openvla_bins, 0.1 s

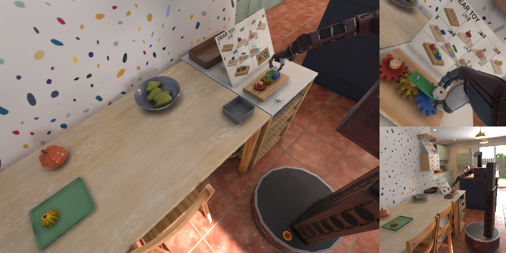R 482 -330 1051, 11 59 80, -67 -55 50, 31, tips 13 18 105, 20 61 106, 6 62 105, -8 34 55, -18 32 50. Base. Camera 809, -11 -58 -81

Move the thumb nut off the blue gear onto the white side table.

128 128 128 133 151 160 100 128 128 128 128 128 128 128 128 128 128 128 128 128 128 128 128 128 128
